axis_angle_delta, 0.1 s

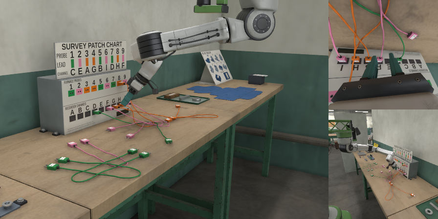R 915 -6 107, 53 23 -82, -41 91 -1, 34. Base. Camera -16 1195 449, 50 -83 -24, -86 -52 2

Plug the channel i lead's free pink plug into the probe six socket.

position: -2.2 3.1 -0.6; rotation: 0.00 0.00 1.00 21.0; gripper: 4.2
